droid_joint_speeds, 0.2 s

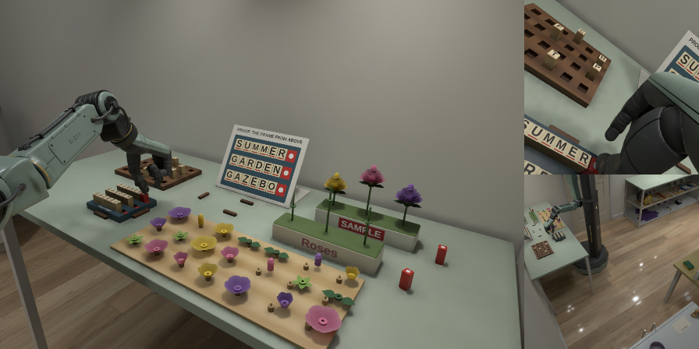R joints -68 -14 121 -17 -73 27, 265 353 59, 1 2 -100, 76 65 2, 8, tips 18 37 148, 21 77 151, 8 52 90, -13 48 80. Torso joints 693. Camera 351 -544 445, 22 90 -38, 97 -23 3

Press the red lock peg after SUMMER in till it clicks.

[0.00, -0.01, 0.16, 0.01, -0.14, -0.05, 0.91, 0.004, -0.007, 0.009, 0.000, 0.000, 0.000, 0.000, 0.000, 0.000, 0.000, 0.000, 0.000, 0.001]
